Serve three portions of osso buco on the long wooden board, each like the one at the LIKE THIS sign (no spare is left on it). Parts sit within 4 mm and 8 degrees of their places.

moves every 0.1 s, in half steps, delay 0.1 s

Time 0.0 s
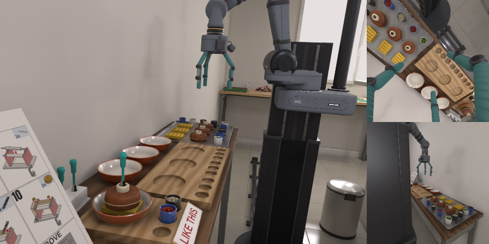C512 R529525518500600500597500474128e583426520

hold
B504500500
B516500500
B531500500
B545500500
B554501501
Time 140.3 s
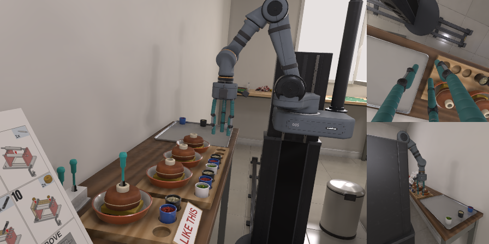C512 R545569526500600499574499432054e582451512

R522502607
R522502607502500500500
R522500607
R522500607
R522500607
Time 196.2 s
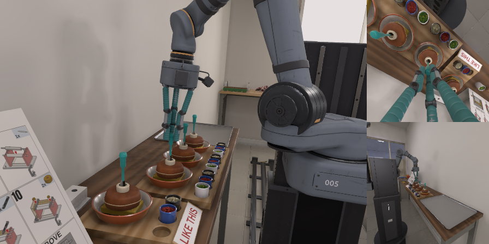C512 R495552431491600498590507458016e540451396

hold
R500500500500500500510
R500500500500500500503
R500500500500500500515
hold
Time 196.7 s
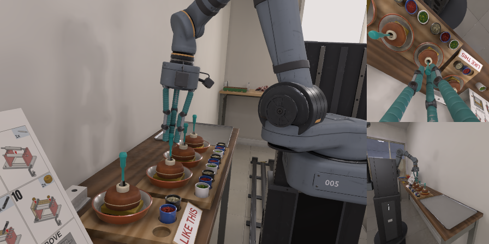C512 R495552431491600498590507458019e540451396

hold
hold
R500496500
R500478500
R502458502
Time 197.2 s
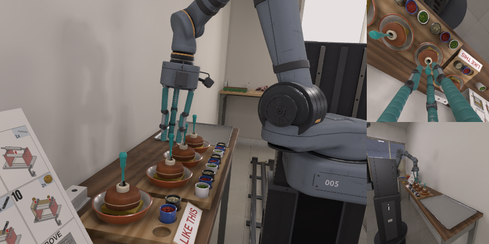C512 R495551431491600498590507458032e540451396

R510446503500508496500
R522442507500516494538
R533438512501522490500
R541436516501526488500
R537446514499524490500
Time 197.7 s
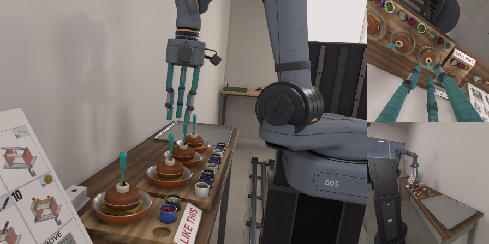C512 R500535433496600500585504447043e545449393

R527462510500518492500
R514480505500510494500
hold
hold
hold
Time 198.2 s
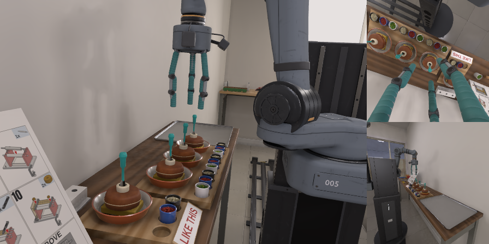C512 R505528435500600500578500437070e547448392

hold
hold
hold
hold
hold
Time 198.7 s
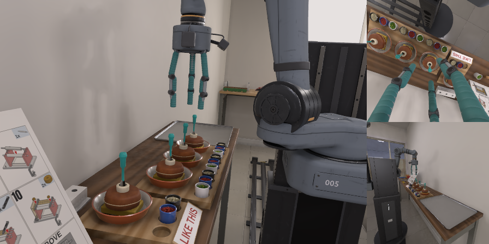C512 R505528435501600500578500438070e547448392

hold
hold
hold
hold
hold
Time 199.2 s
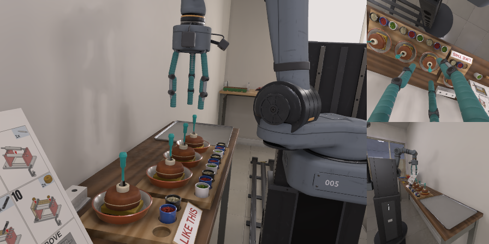C512 R505528435501600500578500438070e547448392

done
